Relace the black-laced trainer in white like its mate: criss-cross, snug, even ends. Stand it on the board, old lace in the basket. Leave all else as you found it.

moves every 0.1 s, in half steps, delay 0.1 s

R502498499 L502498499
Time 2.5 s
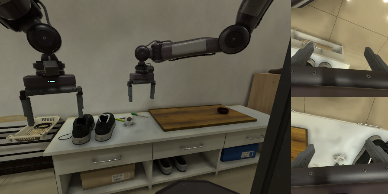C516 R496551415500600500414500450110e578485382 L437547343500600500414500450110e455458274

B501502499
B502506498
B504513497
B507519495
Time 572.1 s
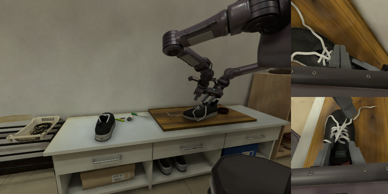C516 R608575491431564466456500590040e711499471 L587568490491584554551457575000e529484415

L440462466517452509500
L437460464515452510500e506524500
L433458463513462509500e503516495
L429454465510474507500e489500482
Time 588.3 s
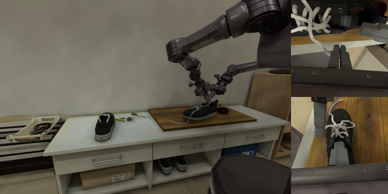C516 R615569494431564467457500590000e717496471 L611571479555583493578452539002e537491423

L496500501488512489500
L498498499492508494500
L499498498
L501502502
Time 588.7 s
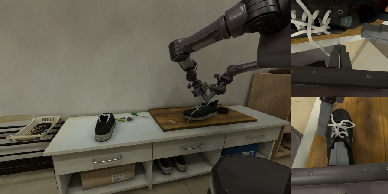C516 R615569494431564467457500590000e717496471 L610571480559579484578450537002e540491427

L498506509
L499506511
L498506509
hold
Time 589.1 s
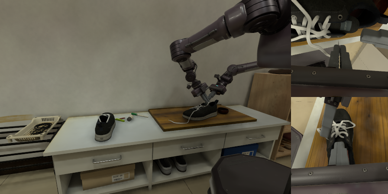C516 R615569494431564467457500590000e717496471 L610572482559579484578450537002e542491428

L500500500
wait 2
R490514495508500485500
R480530489513500473500 L499500498502500499500
R485532490510500478500 L499502498513496502500
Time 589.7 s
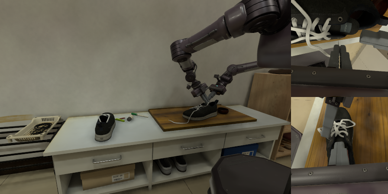C516 R613571493436570469457500590000e713496472 L610573482559580484578450537002e542491428

R497530497507500488500 L502506499525492507500
R506530500 L504506499528490511500
R509528502501500498500 L502504501528490511500
R506516500 L503504503529490508500e473500464
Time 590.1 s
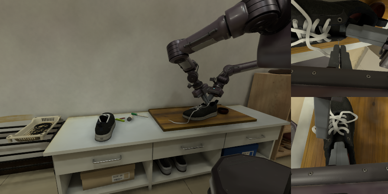C516 R613579493442577472457500590000e710497472 L610574482554584502579448533002e535493419

R502504499 L501504504529490508500
L500504506525490507500
L500506506519492509500
L500506506515494516500
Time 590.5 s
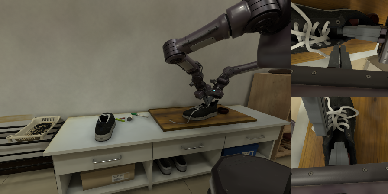C516 R613580493442577472457500590000e710497472 L610575484548585523580447528002e531493413

L502504506513496523500
L503502503512496526500
L502502501510496528500
L501500502509494531500
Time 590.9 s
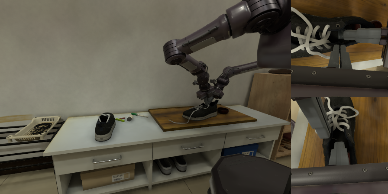C516 R613580493442577472457500590000e710497472 L610577485532589533587459526002e533494416

L501500502508494529500
R499492498499500502500 L502498501507498517500
R497486497
R497482497499500502500 L499498498501500502500
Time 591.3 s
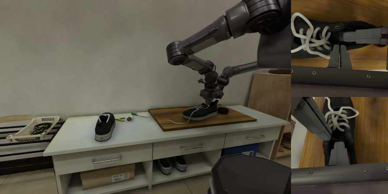C516 R613579493441576472457500590000e710497472 L611577485516591538592472527002e536494420

R497482497
R497484497499500502500
R497484497 L500500500
R499488498499500502500
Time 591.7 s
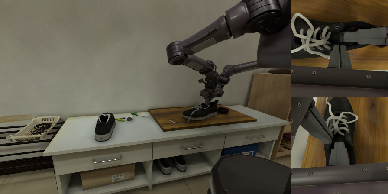C516 R612576492440575471457500590000e711496473 L611577485516591538592473527002e537494420

hold
hold
hold
R512476505494500514500 L499498498500500500509
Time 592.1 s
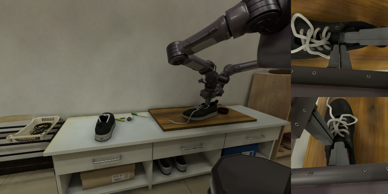C516 R612575492440574471457500590000e712496473 L611577485516591538592473527002e537494420

R521458508489500526500
R519470507493500519500
R506488500498500507500
hold
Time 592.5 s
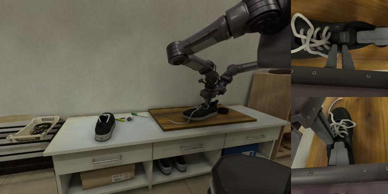C516 R615569494431564467457499590000e717496471 L611577485516591538592473527011e537494420

L499498498
L499486496
L496478495498500499500
L494484502486496489500
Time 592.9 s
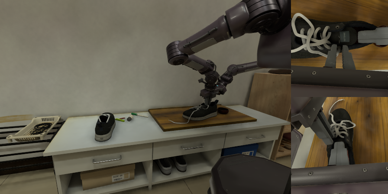C516 R615569494431564467457499590000e717496471 L610575485516591538592473527011e536493420

L495494510473494481500
L493498519467494479500
L494498521467492479500
L498498513480494487500
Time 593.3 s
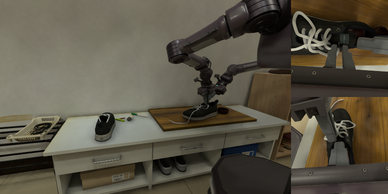C516 R615569494431564467457500590000e717496471 L609574488527594520587467537011e539493424

hold
hold
L499498498500500500500
hold
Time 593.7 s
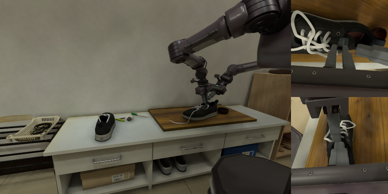C516 R615569494431564467457499590000e717496471 L609574489530594515585466541011e539492424

hold
L501510504507498502500
L501522510512496505500
L502522508510498505500
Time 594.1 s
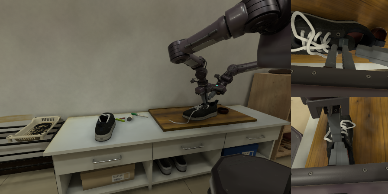C516 R615569494431564467457499590000e717496471 L609576490529594518585466541011e539494424

L506516505
L505516503
L502514501
L502506499
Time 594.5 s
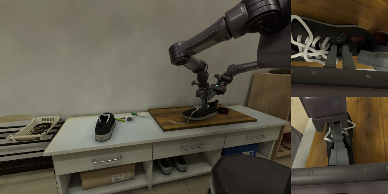C516 R615569494431564467457499590000e717496471 L609580491528594521585466540011e541495424

L502500499
hold
L502498499500500500489
hold
hold
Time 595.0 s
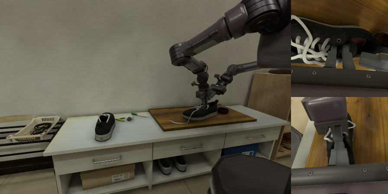C516 R615569494431564467457499590000e717496471 L610580491528594521585466540011e541496424

hold
hold
hold
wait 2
R500498500500500500540 L498494499514494506500
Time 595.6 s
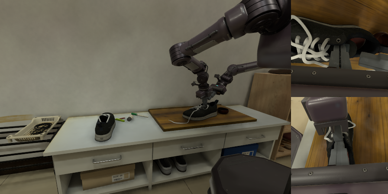C516 R615569494431564467457499590000e717496471 L610580491528594521585466540001e541496424

L496488499527488513500
L494486500531486514500
L492486502531486514500
L488484508531486514500
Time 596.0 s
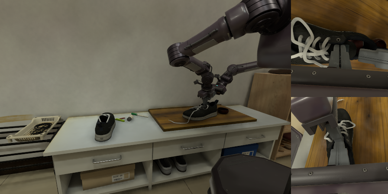C516 R615569494431564467457500590013e717496471 L608578492515589543585466541001e537497419

L482482511526482511500
L471478508513472500500
R497500497 L460472507499462490500
R485510490 L453470503494456485500
